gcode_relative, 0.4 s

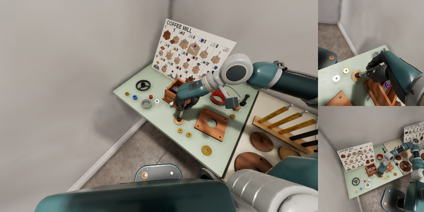R 357 -130 128, -1 1 -100, 20 98 0, 1, tips 15 38 124, 24 53 126, 6 55 125, -10 41 59, -21 40 54. Base. Camera 122 -9 514, 54 -3 -84, -7 -100 0

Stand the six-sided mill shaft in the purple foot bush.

G91 G1 X66.6 Y-3.8 Z68.8 A-0.4 B-0.3 C-17.7 S0.5
M100 (thumb) 0.8 1.2 -0.2
M100 (index) -0.1 -0.9 0.1
M100 (ring) -0.9 0.9 -1.7
M100 (little) -0.5 1.1 -2.3
